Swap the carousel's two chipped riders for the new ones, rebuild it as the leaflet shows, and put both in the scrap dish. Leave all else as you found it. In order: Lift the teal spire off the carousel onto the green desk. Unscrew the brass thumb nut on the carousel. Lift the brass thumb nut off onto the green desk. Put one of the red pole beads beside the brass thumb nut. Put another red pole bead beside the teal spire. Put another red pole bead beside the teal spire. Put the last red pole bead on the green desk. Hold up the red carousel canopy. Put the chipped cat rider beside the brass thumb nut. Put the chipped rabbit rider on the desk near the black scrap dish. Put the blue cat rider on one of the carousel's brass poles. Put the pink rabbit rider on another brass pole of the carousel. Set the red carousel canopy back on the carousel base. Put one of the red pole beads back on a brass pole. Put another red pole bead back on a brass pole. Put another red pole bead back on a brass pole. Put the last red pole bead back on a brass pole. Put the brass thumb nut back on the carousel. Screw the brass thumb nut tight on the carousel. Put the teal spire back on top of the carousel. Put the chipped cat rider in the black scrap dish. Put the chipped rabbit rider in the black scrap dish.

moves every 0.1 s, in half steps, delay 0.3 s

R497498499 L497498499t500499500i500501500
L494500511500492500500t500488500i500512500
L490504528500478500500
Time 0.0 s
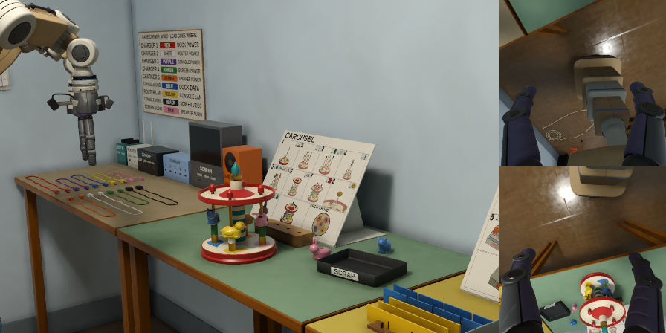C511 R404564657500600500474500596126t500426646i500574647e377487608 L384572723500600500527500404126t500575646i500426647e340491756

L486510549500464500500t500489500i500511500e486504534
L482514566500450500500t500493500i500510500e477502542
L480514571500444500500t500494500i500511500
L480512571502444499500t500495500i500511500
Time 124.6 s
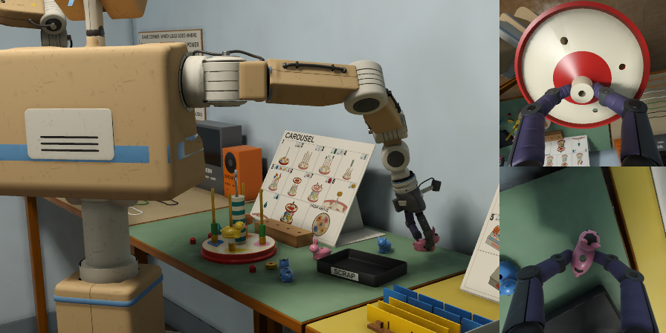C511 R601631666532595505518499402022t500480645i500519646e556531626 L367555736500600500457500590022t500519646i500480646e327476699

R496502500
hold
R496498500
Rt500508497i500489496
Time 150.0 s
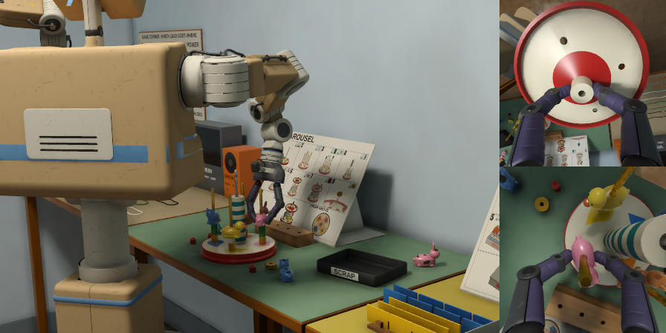C511 R503618702480594472418500557025t500479646i500521646e519522674 L367556736500600500457500590022t500518646i500480646e327476699

hold
R500484496
R500464496
R500442496
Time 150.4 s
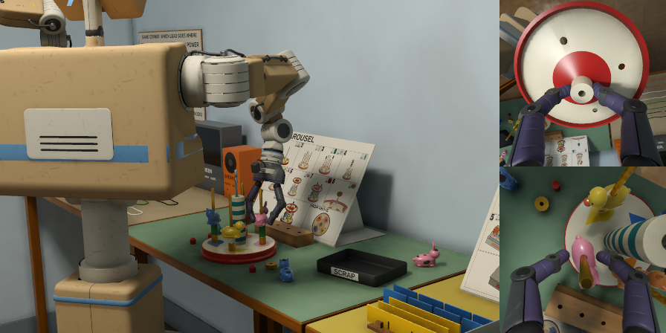C511 R503618702480594472418500557037t500473645i500527646e519522674 L367556736500600500457500590022t500518646i500480646e327476699

R498424496
R498414496e498440494
R500414496
R500416496500494500500 Lt500478490i500531486
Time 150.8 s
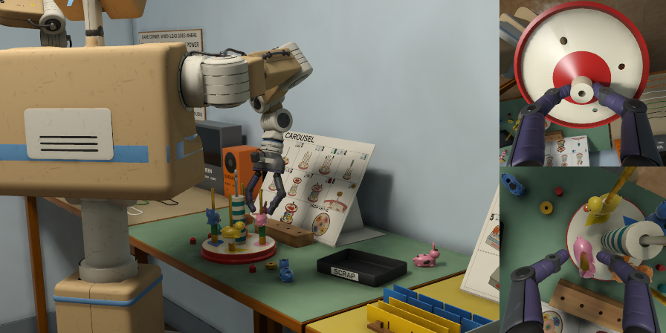C511 R503606703480594473418499557037t500473645i500527646e522515672 L367556736500600500457500590022t500518646i500480646e327476699

R498420494505482502500
R493422494513462505500
R490418496519438509500
R481418495524422510500
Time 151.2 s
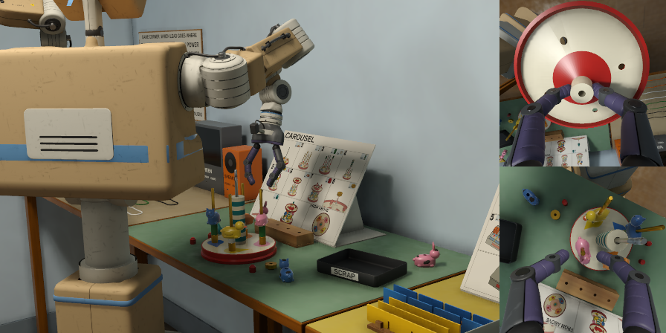C511 R503590703481594473416499554037t500473645i500527646e522504670 L367556736500600500457500590022t500518646i500480646e327476699

R470424495524420510500
R457428496523418508500
R443438498521416504500
R433450500520416500500e453452491
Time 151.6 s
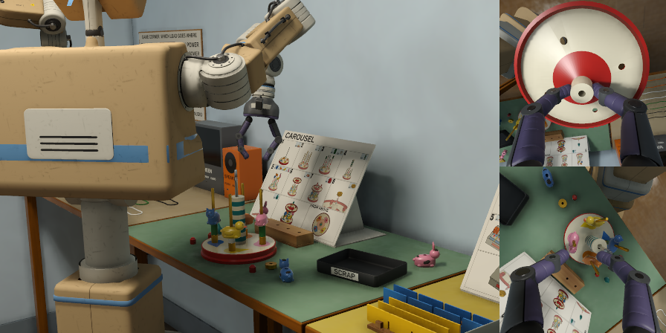C511 R499571703487597482401487500037t500473645i500527646e522487663 L367556736500600500457500590022t500518646i500480646e327476699

R425464501518416501500e448458496
R419476499517416499500
R419488499516418498500
R432496498512432497500
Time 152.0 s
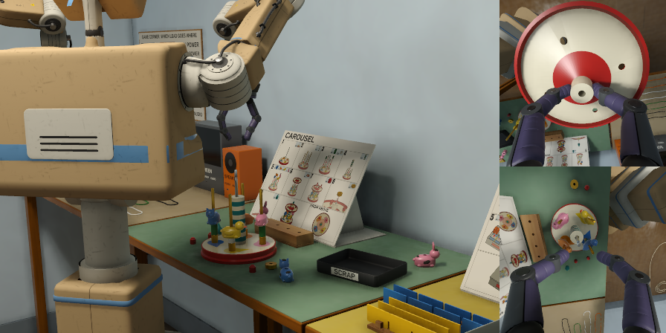C511 R487561703494599490417489446037t500473645i500527646e516479660 L367556736500600500457500590022t500518646i500480646e327476699

R449498497509448496500
R469498498506468498500
R488498498503486501500
hold
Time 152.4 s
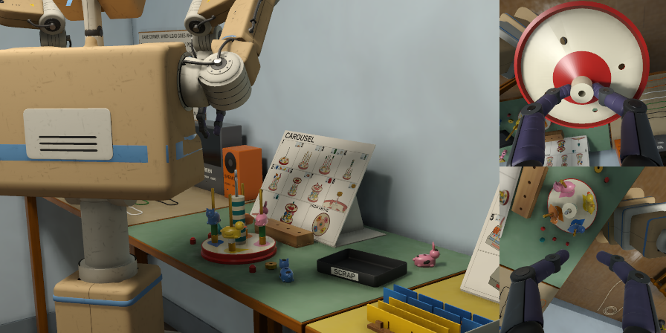C511 R470559704500600499463499407037t500473645i500527646e503472660 L366556736500600500457500590022t500518646i500480646e327476699

hold
hold
hold
hold
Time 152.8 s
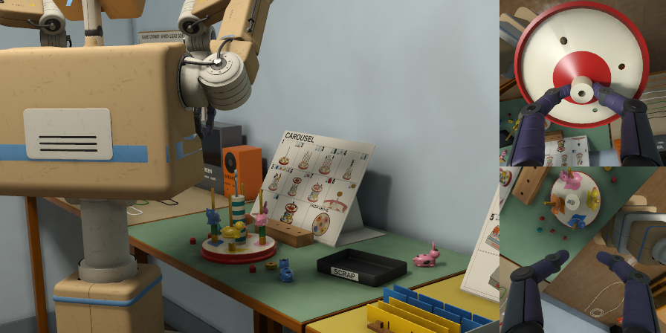C511 R468559704500600500469500405037t500473645i500527646e502472660 L367556736500600500457500590022t500518646i500480646e327476699

B500500496
B499500487
B498500477
B498500468
B498501460
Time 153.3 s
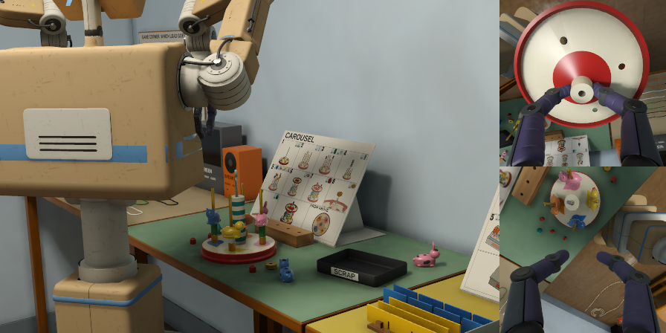C511 R469559703500600500468500405037t500473645i500527646e502472660 L368556737500600500458500591022t500518646i500480646e327476699

B497501452
B497500445
B496500437
B496501433
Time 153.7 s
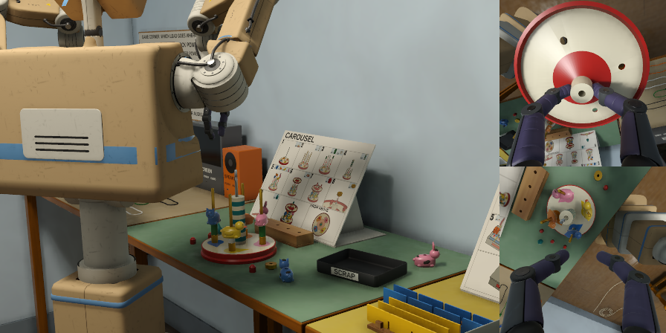C511 R477559696500600500458500409037t500473645i500527646e505472651 L380556740500600500468500595022t500518646i500480646e335476707

B496501428
B495501425
B495501421
B495501419
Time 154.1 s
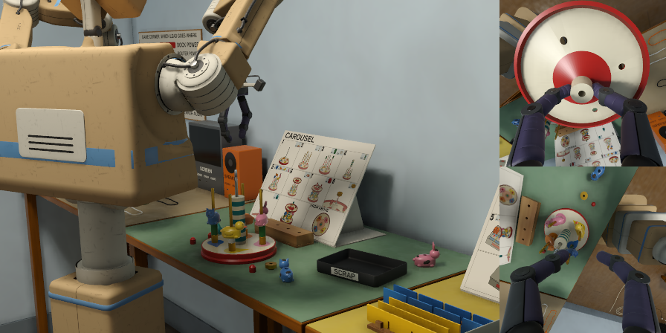C511 R490559682500600500441500419037t500473645i500527646e508472632 L403556744500600500487500599022t500518646i500480646e351476719

B495501421
B495501421
R498498496 B496501424
B496501427
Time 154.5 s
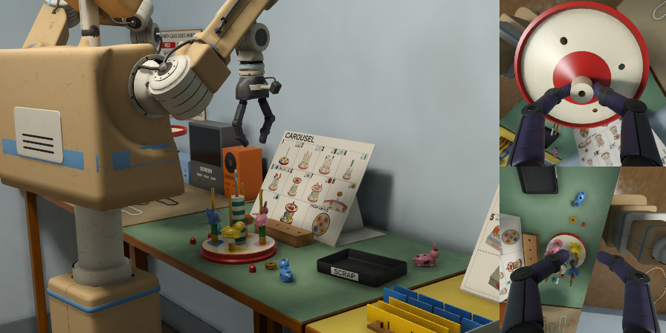C511 R501559660500600500423500436037t500473645i500527646e507472608 L432556742500600500512500599022t500518646i500480646e375476730

B496501429
B496500435
B496500442
B497501449
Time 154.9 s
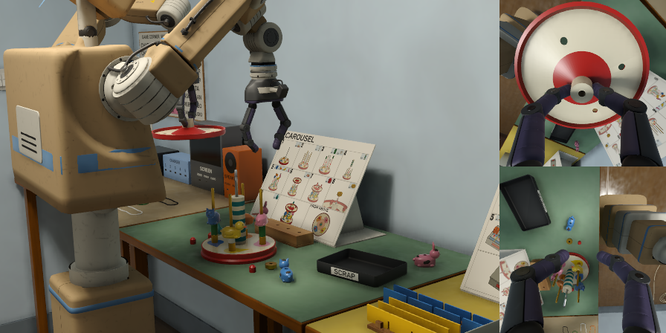C511 R507559636500600500409500458037t500473645i500527646e498472581 L460556732500600500537500593022t500518646i500480646e406476736

B498501457
B498500465
B498500474
B499500484
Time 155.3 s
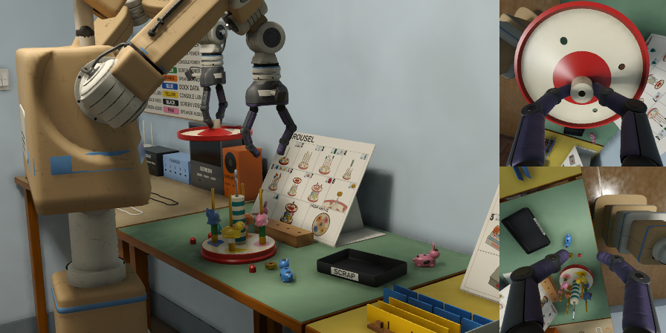C511 R507559620500600500404500472037t500473645i500527646e490472568 L477556722500600500551500586022t500518646i500480646e424476734

hold
hold
hold
hold
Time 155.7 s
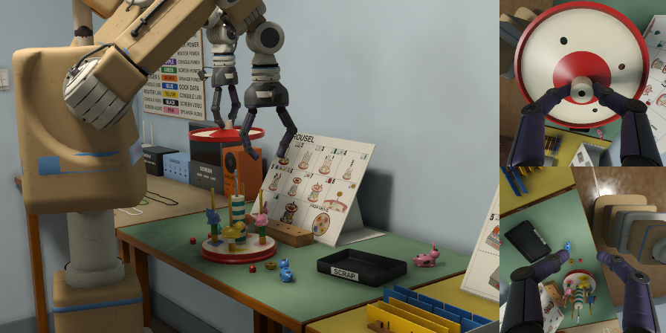C511 R506559615500600500402500478037t500473645i500527646e487472563 L482556718500600500556500583022t500518646i500480646e430476733

hold
hold
L503510481
L509528466
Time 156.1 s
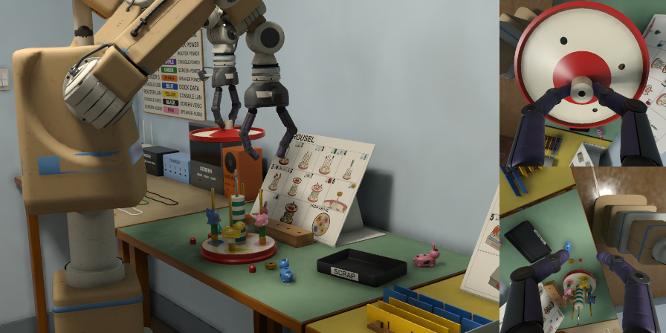C511 R507559615500600500402500478037t500473645i500527646e487472563 L482556719500600500556500583022t500518646i500480646e430476733

L515544453
L520554448
L515552457
L507542471499498498500
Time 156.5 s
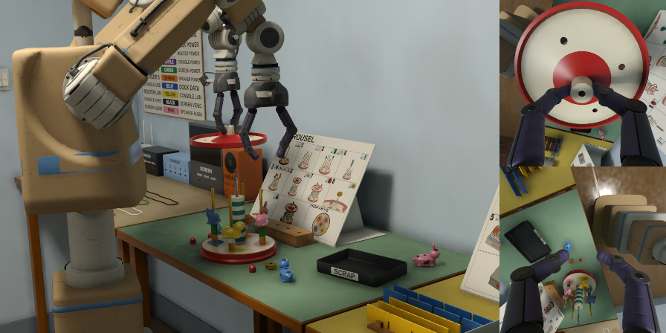C511 R506559615500600500403500478037t500473645i500527646e487472563 L484560714500600500556500583022t500518646i500480646e432477733

L502530484
L499522492
L498510496
hold
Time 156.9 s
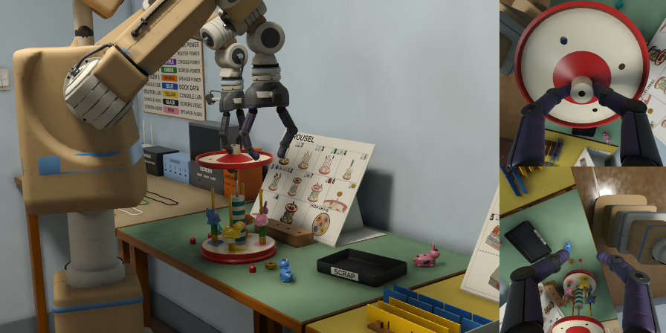C511 R507559615500600500403500478037t500473645i500527646e487472563 L487572706500600500555500584022t500518646i500480646e440483731

L497496499
hold
hold
L500500496
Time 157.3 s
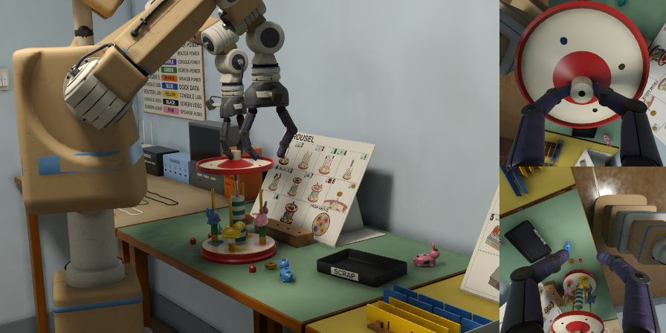C511 R507559615500600500403500478037t500473645i500527646e487472563 L487574706500600500555500584022t500518646i500480646e442485731

L501504493
L500506494
L498506496
L497506499
L497506499
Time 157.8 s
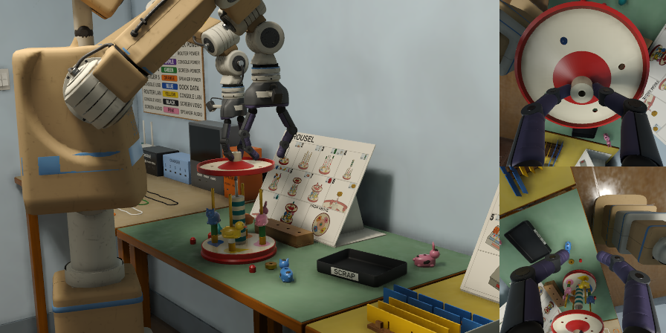C511 R507559615500600500403500478037t500473645i500527646e487472563 L487575706500600500555500584022t500518646i500480646e442485731

L497506497
L498506496
L498506496
L498506496
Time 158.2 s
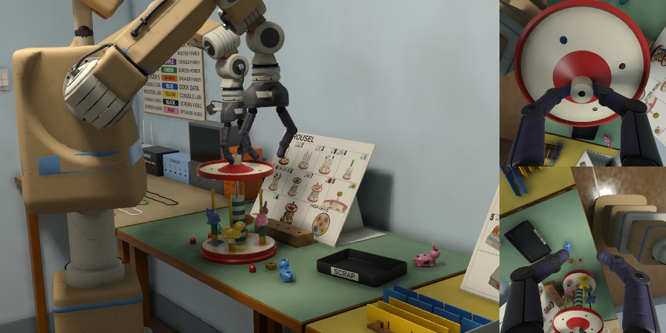C511 R507559615500600500403500478037t500473645i500527646e487472563 L487578706500600500555500584022t500518646i500480646e443487731

L497506497
L498508496
L498508496
L498506496
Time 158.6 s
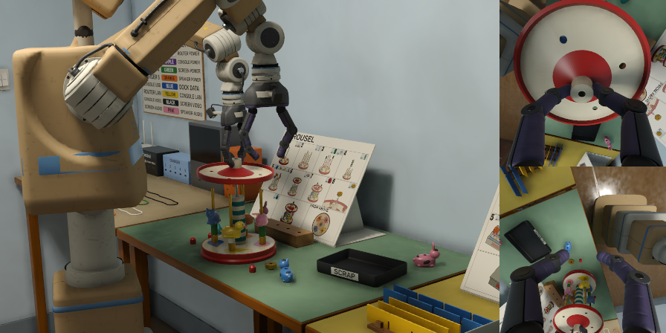C511 R507559615500600500403500478037t500473645i500527646e487472563 L487580706500600500555500584022t500518646i500480646e444488732

L498506496
L498506496
L498506496
L498508496
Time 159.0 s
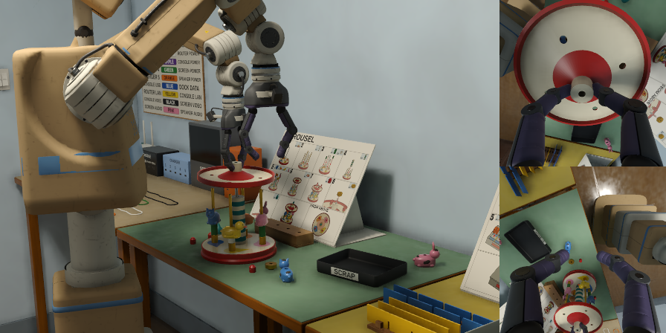C511 R507559615500600500403500478037t500473645i500527646e487472563 L487582706500600500555500584022t500518646i500480646e444489732

L498508496
L498506494e509516501
L498506494
L498508496
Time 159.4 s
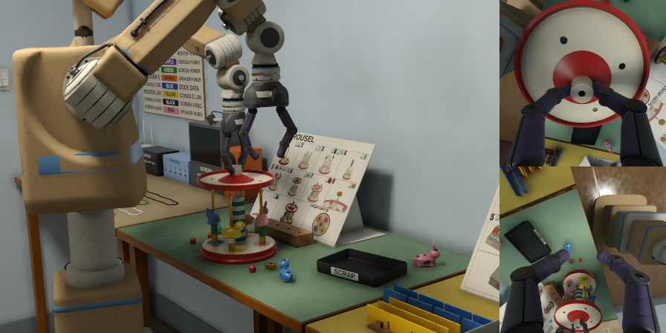C511 R506559615500600500403500478037t500473645i500527646e487472563 L487585706500600500555500584022t500518646i500480646e445491732

L498492496
hold
hold
hold
